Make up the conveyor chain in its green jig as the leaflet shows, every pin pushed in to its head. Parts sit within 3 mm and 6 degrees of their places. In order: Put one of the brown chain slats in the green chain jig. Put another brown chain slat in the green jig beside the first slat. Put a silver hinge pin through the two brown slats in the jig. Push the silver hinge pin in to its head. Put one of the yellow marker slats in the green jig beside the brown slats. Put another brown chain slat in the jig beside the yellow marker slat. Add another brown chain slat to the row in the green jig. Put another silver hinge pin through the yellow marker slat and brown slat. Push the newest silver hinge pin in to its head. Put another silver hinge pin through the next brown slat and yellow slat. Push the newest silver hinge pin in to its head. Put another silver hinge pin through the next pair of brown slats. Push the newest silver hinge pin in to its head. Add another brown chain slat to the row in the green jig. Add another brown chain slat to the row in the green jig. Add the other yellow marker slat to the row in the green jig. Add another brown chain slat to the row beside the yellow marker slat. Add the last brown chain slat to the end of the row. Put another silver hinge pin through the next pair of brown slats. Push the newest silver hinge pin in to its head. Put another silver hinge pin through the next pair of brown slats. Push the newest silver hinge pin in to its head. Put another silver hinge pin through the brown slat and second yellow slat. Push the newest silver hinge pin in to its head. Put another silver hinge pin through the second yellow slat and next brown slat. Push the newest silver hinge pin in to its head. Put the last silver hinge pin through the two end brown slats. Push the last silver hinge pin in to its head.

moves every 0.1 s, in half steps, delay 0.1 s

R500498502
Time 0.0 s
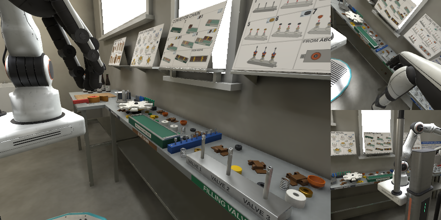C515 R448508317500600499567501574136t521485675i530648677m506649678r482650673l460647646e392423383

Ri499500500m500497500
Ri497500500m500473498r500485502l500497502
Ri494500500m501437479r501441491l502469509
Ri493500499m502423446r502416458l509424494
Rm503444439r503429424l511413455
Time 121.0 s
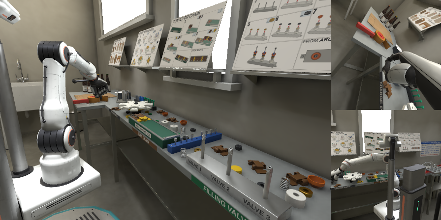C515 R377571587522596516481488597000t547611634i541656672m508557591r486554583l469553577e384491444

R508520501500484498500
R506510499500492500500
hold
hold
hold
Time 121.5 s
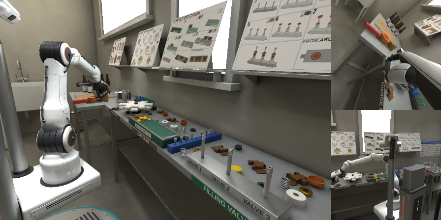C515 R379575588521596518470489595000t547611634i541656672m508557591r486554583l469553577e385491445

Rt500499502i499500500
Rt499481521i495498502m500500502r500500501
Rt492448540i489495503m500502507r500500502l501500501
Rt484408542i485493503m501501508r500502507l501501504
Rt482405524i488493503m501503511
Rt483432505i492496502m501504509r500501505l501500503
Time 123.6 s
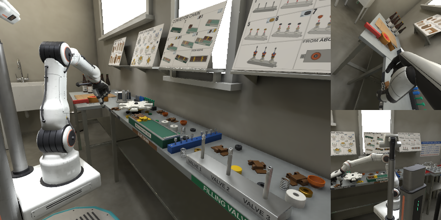C515 R379575588521596518470489595044t522519676i522605667m509562606r486557594l470556585e385491445

Rt501509484i501497493
Rt500504491
Rt501505490
Rt500502499i500500501m500500499
Rt500505499i500497500m500500497r500500497l501500497
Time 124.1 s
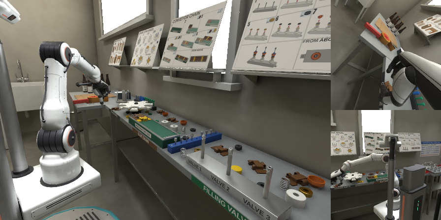C515 R379575588521596518470489595029t523531658i523600657m509562606r486557594l470556585e385491445

Rt500501499i500501500m500499500r501500500l501500500
Rt500502499i501498498m500500499r500500499l500500499
Rt501499496i500502499m500500502r500500502l500500502
Rl500500501
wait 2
R509500503500492498500
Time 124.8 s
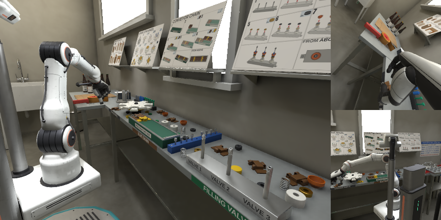C515 R379575588521596518470489595028t523532655i523601656m509562606r486557594l470555585e385491445

R519502507497482496500
R528504509497476496500
R530504511497474496500
R535504512499470494500
R537506514499468494500
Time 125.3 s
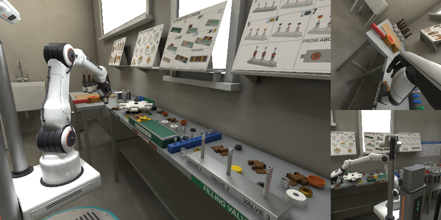C515 R385576591521596520453493588028t523532655i523601656m509562606r486557594l470555585e387492449

R539508515501464494500
R542510517501460494500
R546516518501458492500
R546522520503458491500
R540524519503464493500
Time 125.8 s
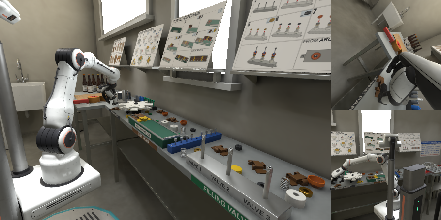C515 R396579596520594527424497565028t523532655i523601656m509562606r486557594l470555585e392496459

R533524514503470493500
R522518510501478496500
R513512506502486498500
R507504503
hold
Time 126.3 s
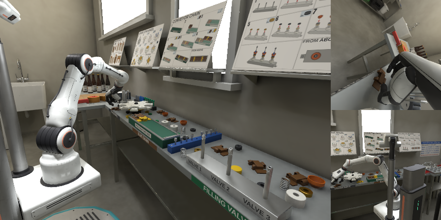C515 R402585600517593533411500547028t523532655i523601656m509562606r486557594l470555585e398501469

R502498498
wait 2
R495502497
R493510497
R495518497
R497522496
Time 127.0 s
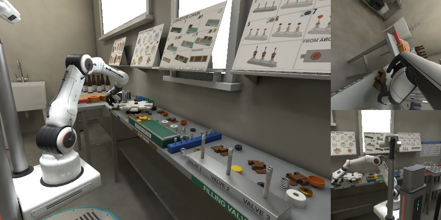C515 R402586600517593533412500547028t523532655i523601656m509562606r486557594l470555585e398502469

R500516498
hold
hold
Rt500505500i500498500
Rt501507500i501495500
hold
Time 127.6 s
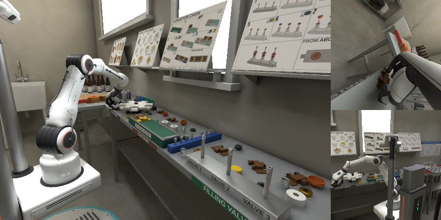C515 R402590600517593533412500547025t523534655i523600656m509562606r486557594l470555585e398502470

Rt500499500i500496501
Rt500500499i500499500
Rt500504498i500496498m500500497r500501497l501500497
Rt501509497i501494497m500499495r500500496l501501496
Ri501493498r500500496
Rt501509498i501492498m500500495r500500496l501501496
